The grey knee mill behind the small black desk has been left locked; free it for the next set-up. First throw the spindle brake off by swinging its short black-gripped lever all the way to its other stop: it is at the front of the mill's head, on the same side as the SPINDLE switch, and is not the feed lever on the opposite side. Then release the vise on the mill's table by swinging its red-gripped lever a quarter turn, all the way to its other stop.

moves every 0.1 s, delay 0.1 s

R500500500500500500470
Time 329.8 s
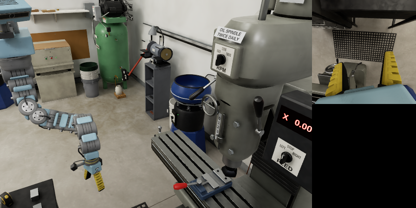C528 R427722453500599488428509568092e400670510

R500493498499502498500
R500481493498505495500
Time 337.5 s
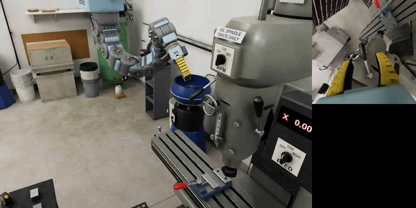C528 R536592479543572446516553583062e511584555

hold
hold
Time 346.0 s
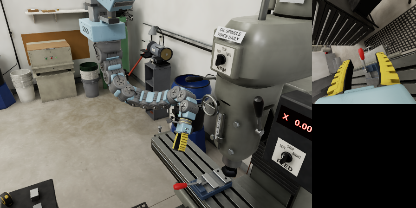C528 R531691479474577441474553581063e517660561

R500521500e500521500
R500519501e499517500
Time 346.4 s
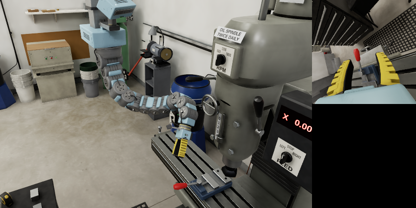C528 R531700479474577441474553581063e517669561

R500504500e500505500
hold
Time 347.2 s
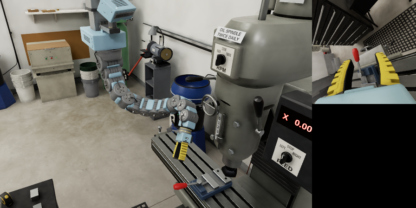C528 R532703476474577441474553581060e517673559

R506520461
R504523459
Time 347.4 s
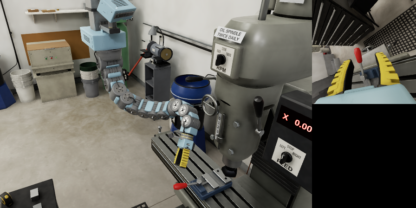C528 R533708468473576442474553581060e516673550

R500527462
R497525470500499499500
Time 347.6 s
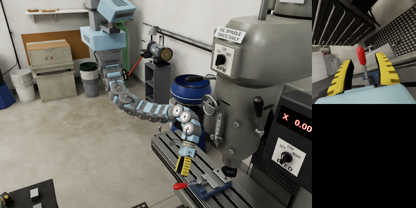C528 R533713459473576442474553581060e514673541

R496521478
R496516487
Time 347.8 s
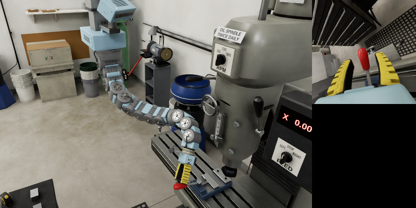C528 R533718453473576441474553581060e512673533

R496510492
R498505495
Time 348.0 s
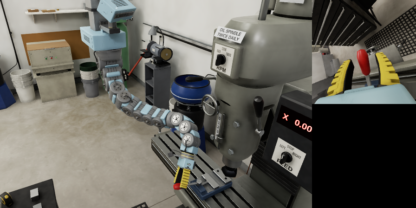C528 R531722450473577442473552581060e510674530

hold
hold
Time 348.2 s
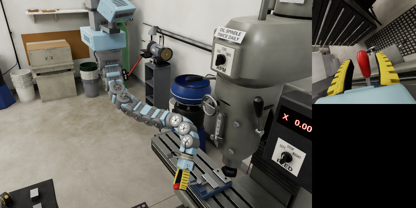C528 R531722450473577441473553581060e509675530

R501500500500500500460
R500500500500500500460
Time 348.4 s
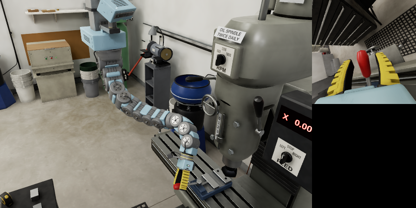C528 R531722450474577441473553581060e509675530

R500500500500500500460
R500500500500500500464
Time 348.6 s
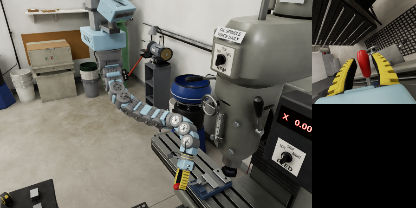C528 R531722450474577441473553581035e509675530

hold
hold
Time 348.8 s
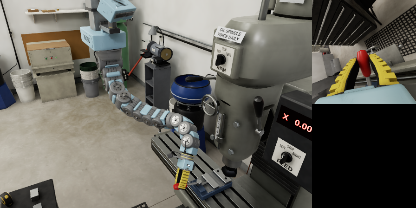C528 R531722450474577441473553581027e510675530

hold
hold
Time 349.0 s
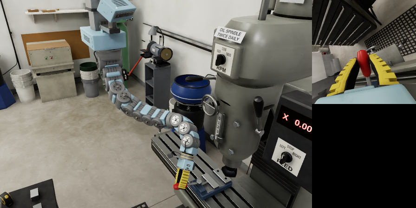C528 R531722450474577441473553581026e510675530

R501500496500495500500
R502499491500490500500
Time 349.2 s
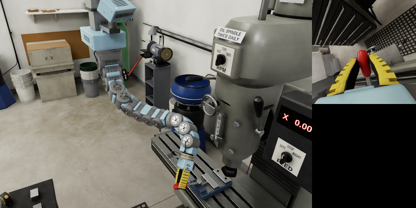C528 R531722450474577441473552581026e510675530

R505497485499485500500
R508496479499482500500
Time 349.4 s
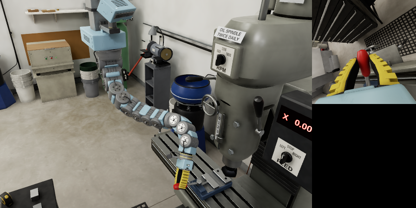C528 R532722450479577440466551579027e508675530

R511496476498480499500
R512496475498480499500
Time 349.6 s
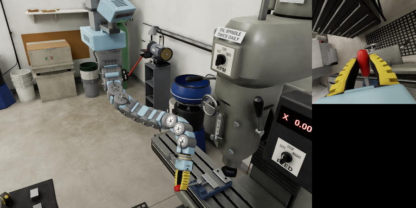C528 R533722447487578439456551574027e506676530

R514496477498480500500
R516496477497479499500
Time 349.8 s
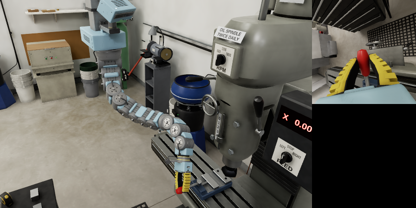C528 R534722444496578438446551567026e503677528

R517496479497480499500
R517497481497481500500
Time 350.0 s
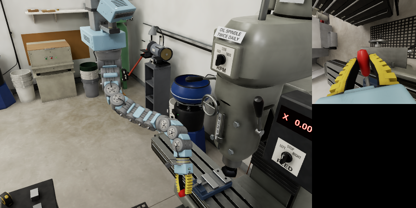C528 R537722440505577437437552558026e499676526

R518497484497481500500
R518498486498481501500
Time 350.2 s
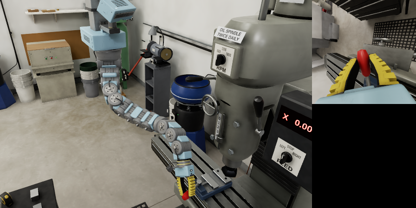C528 R541722437514577437429552548026e496675522

R519498488497482502500
R520499490497482503500
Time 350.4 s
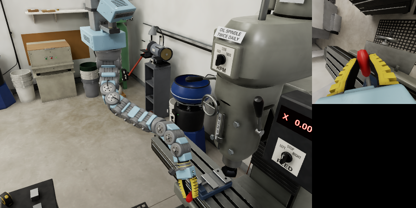C528 R544722434521576439422551536026e493672517

R520499492496482504500
R520500493496482505500e497477477
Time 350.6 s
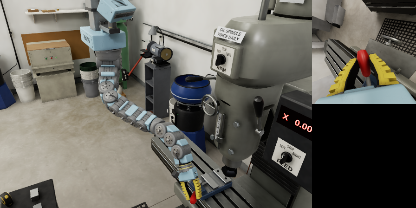C528 R548722433527575440417549525026e490668512

R520501495496482506500e503477480
R520501497495483507500e510473482
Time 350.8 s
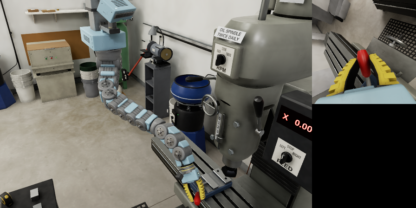C528 R552722431532575442412547512027e489664508

R519501499494484508500e515472488
R518501500494484509500e519476490
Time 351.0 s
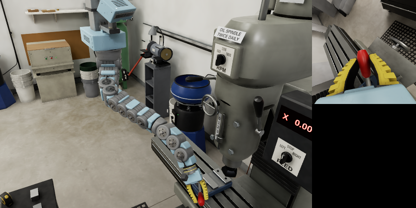C528 R556723431535574442409542499027e491659504

R518501501494484509500e520482495
R517501502493485510500
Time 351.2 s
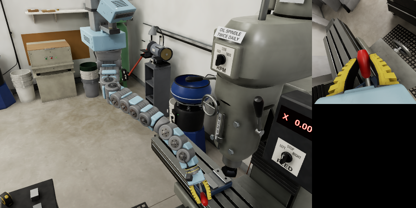C528 R559723431537573443408536487028e494654502

R515501502494487510500
R514500503495490508500
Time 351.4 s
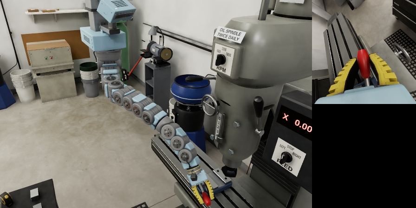C528 R562723431538573444407529475028e498651502

R512498503495492506500
R510498503496493504500
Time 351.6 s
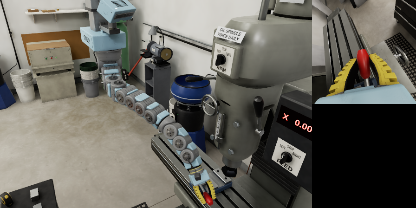C528 R564724432537574444408523469027e501650502

R508497502498495502500
R507497502
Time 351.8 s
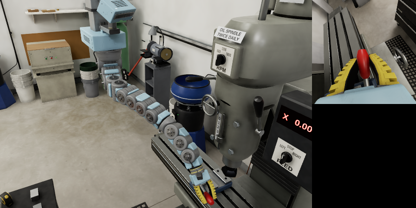C528 R564724432537573443408520465027e502650502

hold
hold
R503500501499499500536
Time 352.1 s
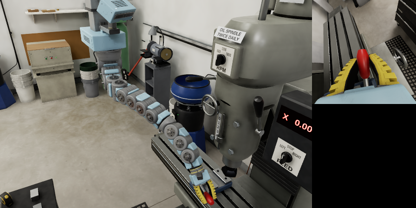C528 R564724432537574444409519465027e502650502

R500501501
R499499501
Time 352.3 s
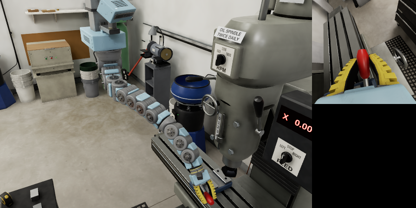C528 R564724432538573443409519464027e502650502

R497495501
R496486501
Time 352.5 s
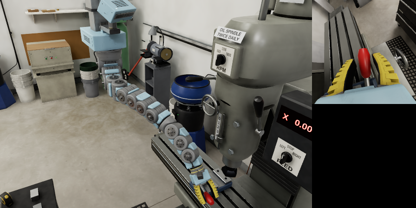C528 R565724432538573443409519464057e502649502

R494478502500499500525
R490471500e489469499
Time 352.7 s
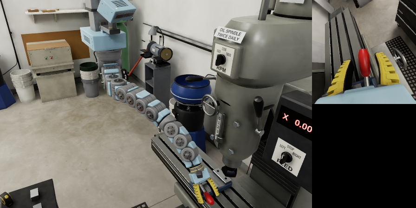C528 R564721433538573443409519464060e502645502

R484467497e477478498
R479470495e468488497
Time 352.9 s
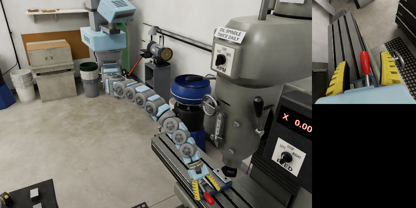C528 R562715432538573443409519463085e500638502

R479471492501500500500e467496495
R480480493e471497496
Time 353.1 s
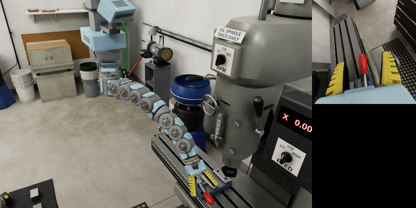C528 R557708431538573443409519463085e493635502

R485484493e481495496
R492492496e491498497
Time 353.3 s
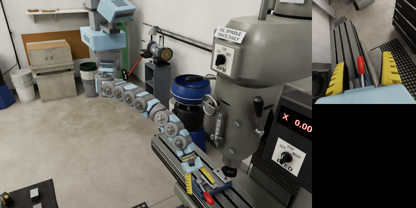C528 R552703430538573443409519463085e487634501

hold
hold
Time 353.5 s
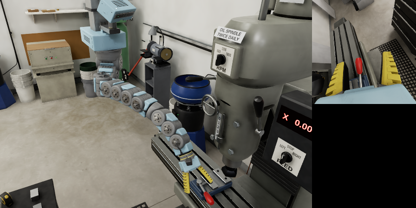C528 R550701429538573444409519463085e485633500

hold
hold
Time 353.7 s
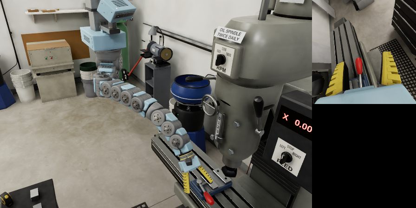C528 R550701429538573444409519463085e485633500

hold
hold
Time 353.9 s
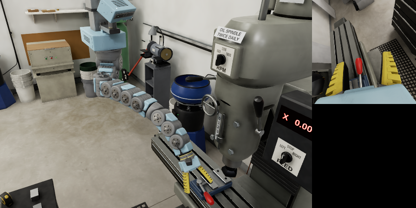C528 R550701429538573444409519463085e485633500

hold
hold
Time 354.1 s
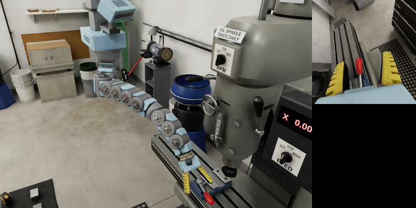C528 R550701429538573444409519463085e485633500

hold
hold
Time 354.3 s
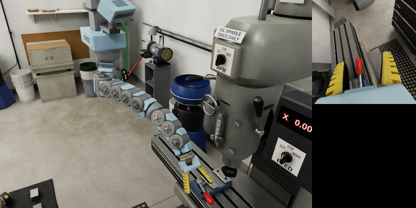C528 R550701429538573444409519463085e485633500

done
